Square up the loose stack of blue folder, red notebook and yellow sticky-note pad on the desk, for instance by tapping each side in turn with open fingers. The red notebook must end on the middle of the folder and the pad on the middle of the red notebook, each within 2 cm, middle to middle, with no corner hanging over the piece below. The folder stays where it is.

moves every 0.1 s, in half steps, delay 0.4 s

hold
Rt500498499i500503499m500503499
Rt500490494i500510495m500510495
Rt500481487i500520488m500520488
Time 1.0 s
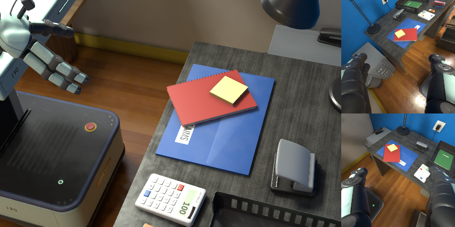C549 R434696464573566516525496403152t500408677i515590678m485590678e319598487 L478700583543566438412514454153t500592677i515409678m485409678e382600650

Rt500477483i500522486m500522486
Rt500481485i500520486m500520486
hold
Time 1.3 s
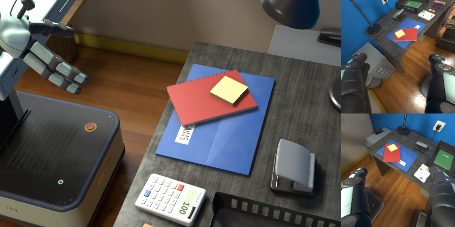C549 R434696464573566516525496403152t500407676i515591678m485591678e319598487 L478700583543566438412514454153t500592677i515409678m485409678e382600650

hold
hold
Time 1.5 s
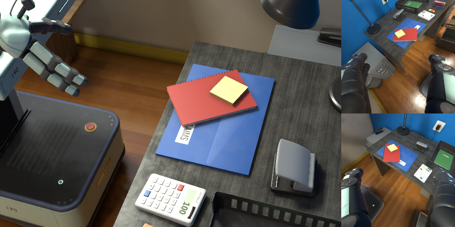C549 R434696464573566516525496403152t500396669i515603672m485603672e319598487 L478700583543566438412514454153t500592677i515409678m485409678e382600650

R502502500t500502501
R517512508t500506505i500496502m500496502
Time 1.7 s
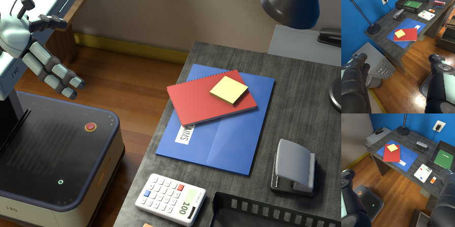C549 R434696464573566516525496403152t500384659i515614663m485614663e319598487 L478700583543566438412514454153t500592677i515409678m485409678e382600650

R531522515500498500500t500509508i500492504m500492504
R546532522t500511510i500489507m500489507
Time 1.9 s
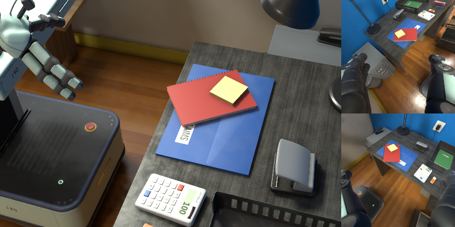C549 R434696464573566516525496403152t500381657i515618661m485618661e319598487 L478700583543566438412514454153t500592677i515409678m485409678e382600650

R554538524500498498500t500512509i500489508m500489508
R554540524t500507505i500489508m500489508
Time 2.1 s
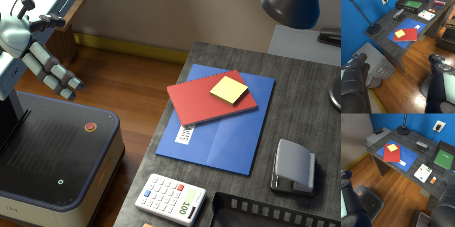C549 R434696464573566516525496403152t500381657i515618660m485618660e320598487 L478700583543566438412514454153t500592677i515409678m485409678e382600650

R550538523498498498500t500506504i500494504m500494504
R546534522t500504503i500494504m500494504
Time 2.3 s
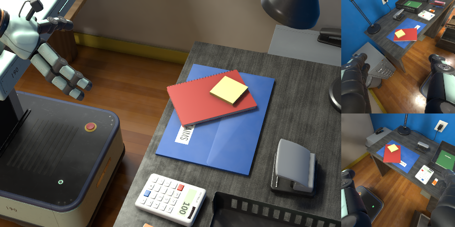C549 R439699466573567517526496404152t500387662i515613663m485613663e323598483 L478700583543566438412514454153t500592677i515409678m485409678e382600650

R545532520
R545532520500498498500t500503501i500496502m500496502
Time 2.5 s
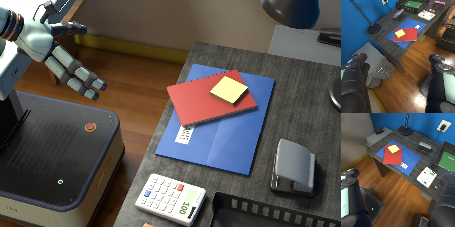C549 R445704469573566518527496404152t500394668i515607668m485607668e329598477 L478700583543566438412514454153t500592677i515409678m485409678e382600650

R545534520t500501500i500499500m500499500
R547534521t500503501i500498501m500498501
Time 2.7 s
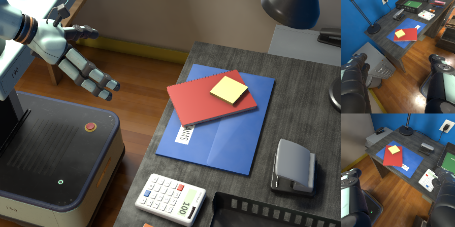C549 R450708471573566518528496404152t500397670i515602671m485602671e336599472 L478701583543566438412514454153t500592677i515409678m485409678e382600650

R554540524498498498500t500507504i500494503m500494503
R564548526t500514506i500489505m500489505e603520490
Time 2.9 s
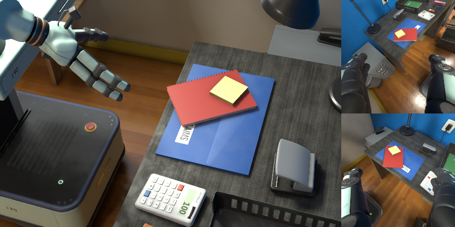C549 R455711473573566518528496404152t500399671i515600672m485600672e343600469 L478700583543566438412514454153t500592677i515409678m485409678e382600650

R571554530498498498500t500516506i500487505m500487505
R575554533499498496500t500493497i500505498m500505498
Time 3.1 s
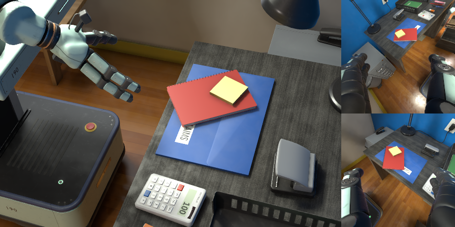C549 R460715476573566519529496404152t500400671i515599673m485599673e350601466 L478700583543566438412514454153t500592677i515409678m485409678e382600650

R575556531501498496500
R575558531500498498500
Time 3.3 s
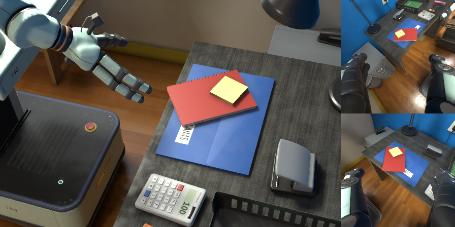C549 R466720479573565520530495405152t500404673i515596674m485596674e359603463 L478700583543566438412514454153t500592677i515409678m485409678e382600650

R575560531498498498500
R575558531498498498500
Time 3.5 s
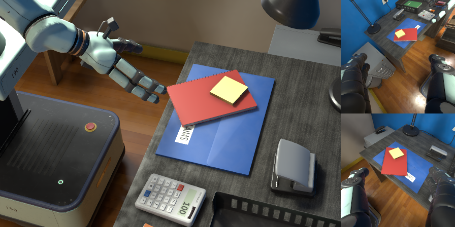C549 R474726482573565520531495405151t500414677i515588677m485588677e371605463 L478701583543566438412514454153t500592677i515409678m485409678e382600650

R567554529498498498500
R558546525500498498500e569546513
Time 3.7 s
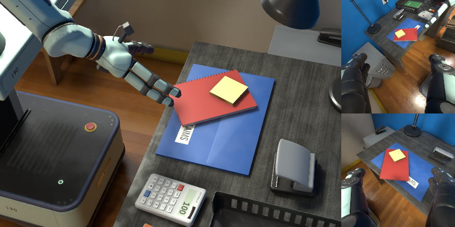C549 R482732485573564521532495405152t500402673i515597674m485597674e384609463 L478700583543566438412514454153t500592677i515409678m485409678e382600650

R545536518e552538507
R534528512500500498500e537530508
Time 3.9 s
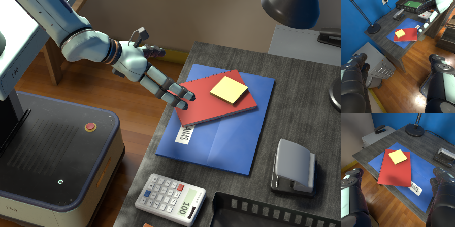C549 R490739489574564522533494406152t500399672i515599673m485599673e395614465 L478701583543566438412514454153t500592677i515409678m485409678e382600650

R521516509
hold
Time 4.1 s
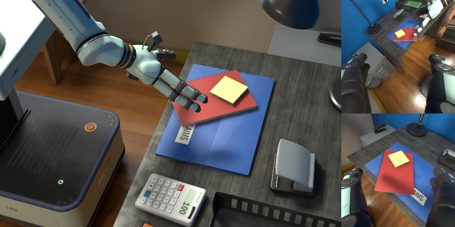C549 R497744492573564522534494406152t500399671i515599673m485599673e404619468 L478701583543566438412514454153t500592677i515409678m485409678e382600650

hold
hold
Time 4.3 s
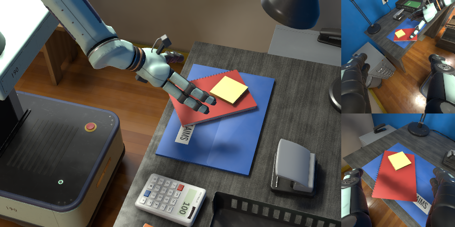C549 R501748494574564523534494406152t500399671i515599673m485599673e410624469 L478700583543566438412514454153t500592677i515409678m485409678e382600650

R519510506
R536522512
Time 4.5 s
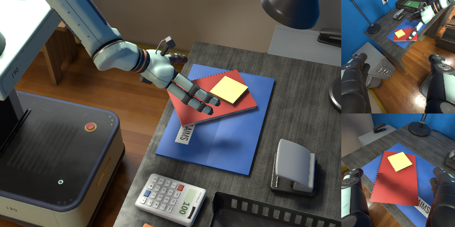C549 R503750494574563523534494406152t500399671i515599673m485599673e413626469 L478701583543566438412514454153t500592677i515409678m485409678e382600650

R540532513
R531536509
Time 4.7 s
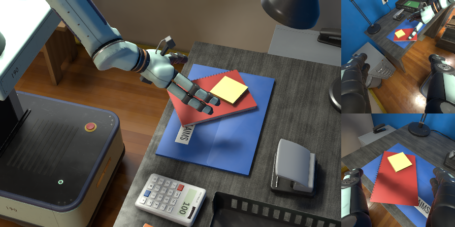C549 R503749494574563523534494406152t500399671i515599673m485599673e413626470 L478700583543566438412514454153t500592677i515409678m485409678e382600650

R521538507498500498500
R513538505e528534502
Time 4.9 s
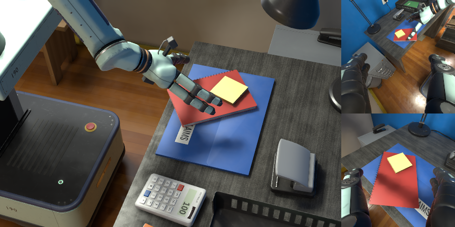C549 R506751495574563523534494406152t500399671i515599673m485599673e414627470 L478700583543566438412514454153t500592677i515409678m485409678e382600649

R508534502e521528496
R504528501500500500500e516522500
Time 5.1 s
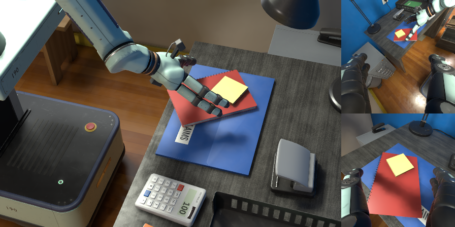C549 R510754496574563523534494406152t500399671i515599673m485599673e418630472 L478701583543566438412514454153t500592677i515409678m485409678e382600650

R502522500e512516503
R500516500
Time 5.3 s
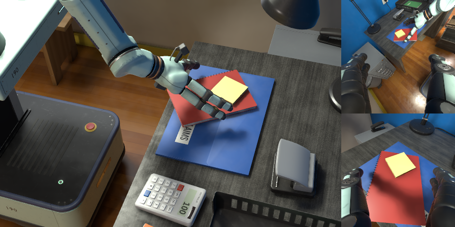C549 R512758497574563523534494406152t500399671i515599673m485599673e422634473 L478700583543566438412514454153t500592677i515409678m485409678e382600650

R500508498
hold
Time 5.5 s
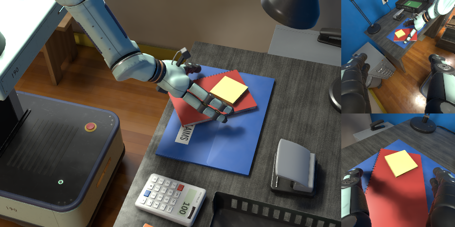C549 R513762497574563523534493406152t500399671i515599673m485599673e424637472 L478700583543566438412514454153t500592677i515409678m485409678e382600650

Rt500502501
hold
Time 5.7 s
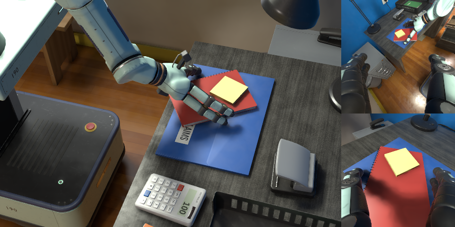C549 R513764497574563523534493406152t500399671i515599673m485599673e426639473 L478701583543566438412514454153t500592677i515409678m485409678e382600649

R498504500t500504502i500498501m500498501
R495496497t500507504i500495503m500495503
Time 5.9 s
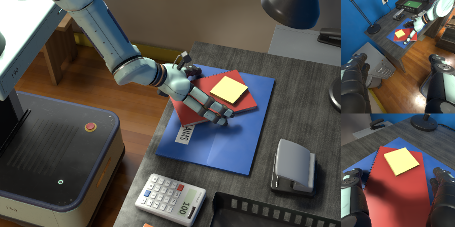C549 R513764497574563523534494406152t500398671i515599673m485599673e426640472 L478700583543566438412514454153t500592677i515409678m485409678e382600649

R493490494496498499500t500508505i500493504m500493504
R495490495t500510505i500491504m500491504
Rt500510503i500490503m500490503
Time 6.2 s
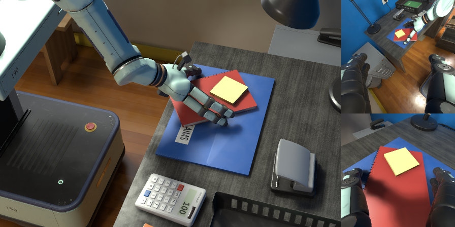C549 R513765497574563523534494406152t500398671i515599673m485599673e426640472 L478700583543566438412514454153t500592677i515409678m485409678e382600649

Rt500509501i500489501m500489501
Rt500498499i500494501m500494501
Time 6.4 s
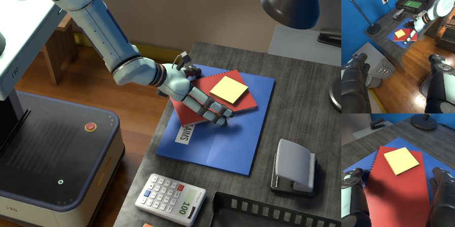C549 R512764497574563523534494406152t500402673i515596675m485597675e426640472 L478701583543566438412514454153t500592677i515409678m485409678e382600649

Rt500492497i500496500m500501500
Rt500498501i500500501m500498502
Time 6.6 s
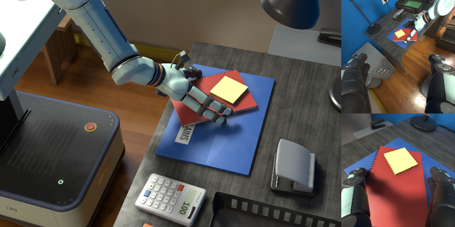C549 R512763496574563523535493407152t500407676i515591677m485591677e425639472 L478701583543566438412514454153t500592677i515409678m485409678e382600649

Rt500507503i500494501m500491502
Rt500514506i500491502m500487502
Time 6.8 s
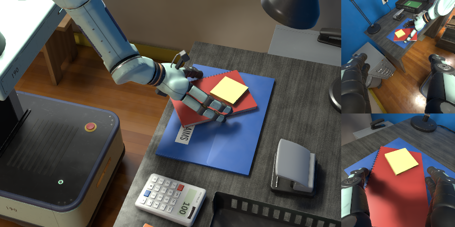C549 R512763497574563523535493407150t500412676i515584678m485585678e425638472 L478701583543566438412514454153t500592677i515409678m485409678e382600649

hold
R500500500500502500500m500489502
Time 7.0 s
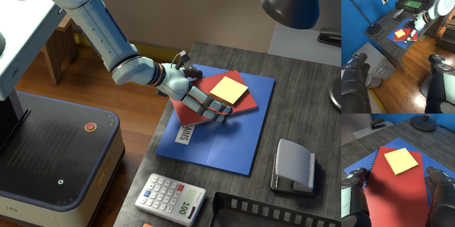C549 R512763496574563523535493407152t500406675i515582678m485586678e425638472 L478700583543566438412514454153t500592677i515409678m485409678e382600650

R501500494500508500500i500497500m500488503
R505500489500516500500
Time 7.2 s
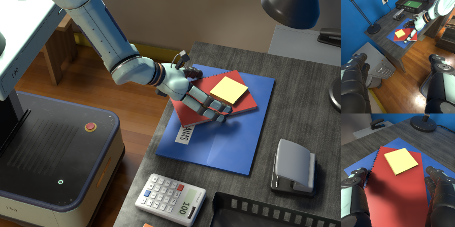C549 R512763496574563523535493407150t500410677i515580679m485584679e425638472 L478700583543566438412514454153t500592677i515409678m485409678e382600649

R506500481498524500500
R507500477498530500500e517490571
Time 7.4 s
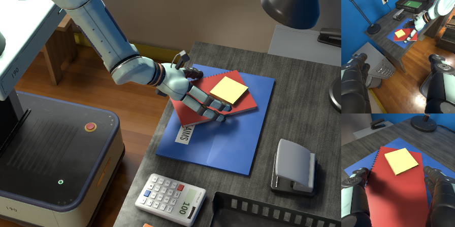C549 R512763496574563523535493407146t500411678i515575680m485584678e425638472 L478700583543566438412514454153t500592677i515409678m485409678e382600649

R508500475498534500500e519490588
R509502477498534500500e520494597
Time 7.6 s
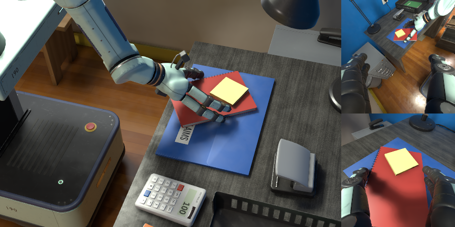C549 R512763496575563521532493405145t500411678i515573680m485584678e425638473 L478700583543566438412514454153t500592677i515409678m485409678e382600649

R507502479498532500500e516498602
R504504480498528502500e514504612
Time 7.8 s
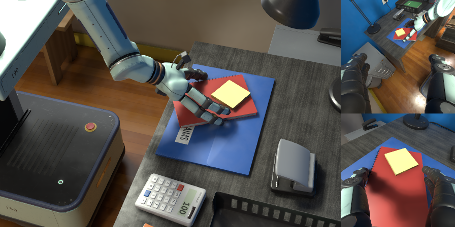C549 R513763493577563514523493403144t500411678i515572680m485584678e426637477 L478701583543566438412514454153t500592677i515409678m485409678e382600650

R506502483498526502500m500487503e512512632
R506502483498526500500e511526656
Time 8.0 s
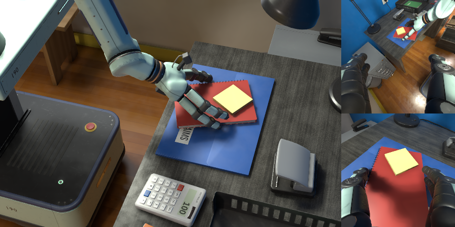C549 R514763491578563505511494401144t500411678i515572680m485584678e428636485 L478700583543566438412514454153t500592677i515409678m485409678e382600649

R506502483498526500500e505542665
R508502483498526502500e498548647
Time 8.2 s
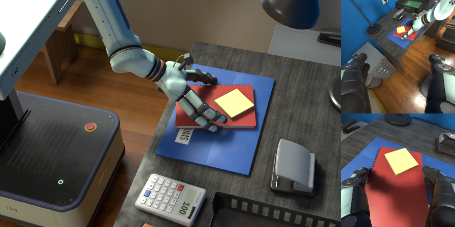C549 R514763488578563497501494400144t500411678i515572680m485584678e429636494 L478701583543566438412514454153t500592677i515409678m485409678e382600650

R507500485498524500500e495548618
R505500489498516500500e494538581
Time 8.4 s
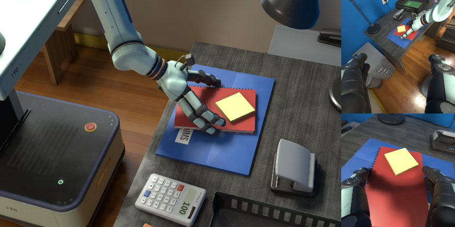C549 R515763486577563490493494400144t500411678i515572680m485584678e431637506 L478701583543566438412514454153t500592677i515409678m485409678e382600649

Re497520542
hold
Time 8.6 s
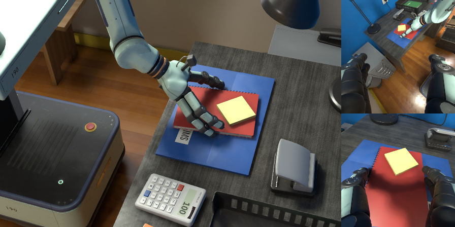C549 R516763484576563484484494401144t500411678i515572680m485584678e431640522 L478701583543566438412514454153t500592677i515409678m485409678e382600649

R500500498498502500500
R500500500
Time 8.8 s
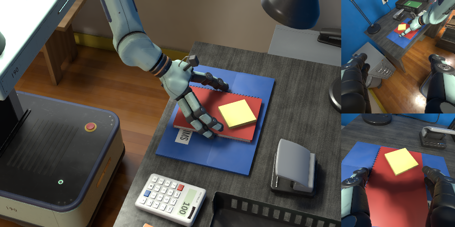C549 R516763483575563478477494403144t500411678i515572680m485584678e431645533 L478701583543566438412514454153t500592677i515409678m485409678e382600649

Rt500507502m500487503
Rt500503501m500494502
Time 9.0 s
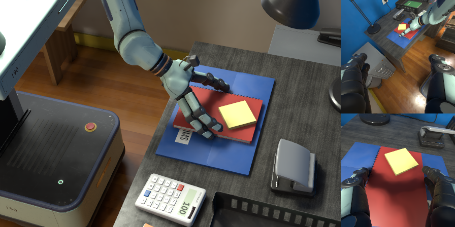C549 R516763482574563477476493403144t500411678i515572680m485584678e431647537 L478700583543566438412514454153t500592677i515409678m485409678e382600649

Rt500499500m500501500
Ri500501500
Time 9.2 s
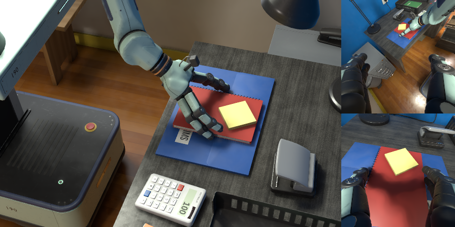C549 R517763482574563477476493403144t500411678i515572680m485584678e431647538 L478701583543566438412514454153t500592677i515409678m485409678e382600650

Rm500501500
Rt500499500i500502500m500501500
Rt500499499i500503500m500501500
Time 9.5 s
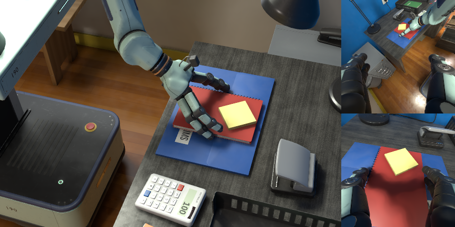C549 R517763482574563477475493403145t500410677i515572680m485584678e431647538 L478701583543566438412514454153t500592677i515409678m485409678e382600650

Rt500495497i500507500m500505500
Rt500495497i500512499m500506500
Ri500513499m500504500
Rt500499499i500510498
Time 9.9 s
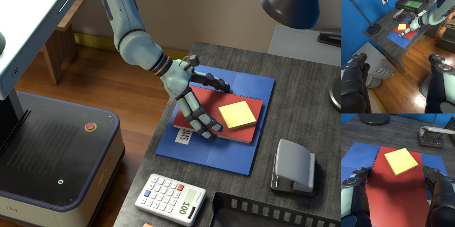C549 R517763482574563476475493403148t500409677i515573680m485586678e431647538 L478701583543566438412514454153t500592677i515409678m485409678e382600650

Rt500501500i500506498
Rt500502501
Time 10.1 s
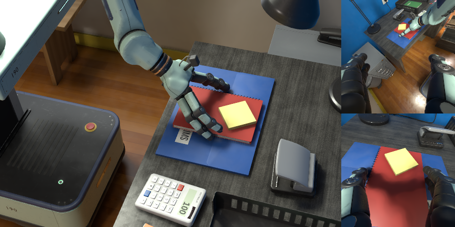C549 R517763482574563476475493403151t500408676i515576680m485587678e431648539 L478701583543566438412514454153t500592677i515409678m485409678e382600650

R500488500t500502501
R500472500t500504502i500499500e486484509
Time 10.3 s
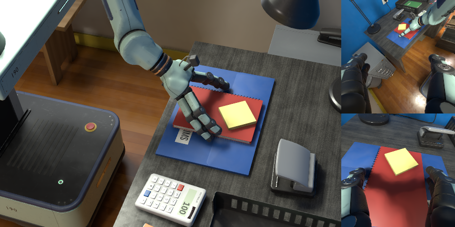C549 R517763482574563476475493403152t500404675i515585679m485592677e431648539 L478701583543566438412514454153t500592677i515409678m485409678e382600650

R500468500500496500500t500508502i500495501m500497501e486484509
R498476498500490500500t500510501i500492500m500493500e493486494
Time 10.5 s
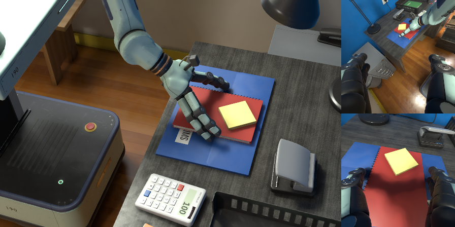C549 R517763482574563476475493403152t500404674i515589678m485591677e431648539 L478701583543566438412514454153t500592677i515409678m485409678e382600650

R501480494498480498500t500512500i500490500m500490500
R504478493498472498500t500511500i500489500m500489500
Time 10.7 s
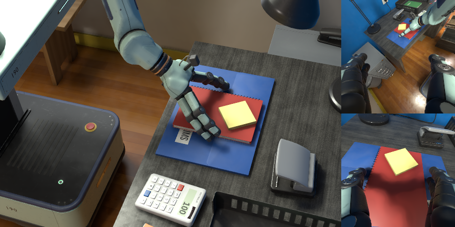C549 R516763482574563476475493403152t500405675i515591678m485591677e430647539 L478701583543566438412514454153t500592677i515409678m485409678e382600650

R506478491498468498500t500509500i500489500m500490500
R511478488500466498500t500507500i500489500m500490500
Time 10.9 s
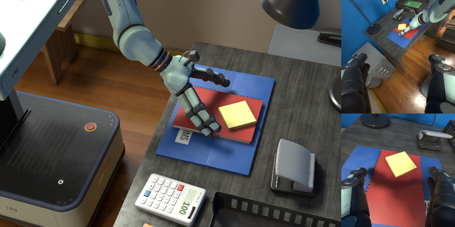C549 R517759483574563477476493403152t500409676i515589678m485591678e429645540 L478701583543566438412514454153t500592677i515409678m485409678e382600650

R518482485500464498500t500505500i500489500m500489500
R522488482498464498500t500505500i500489500m500489500
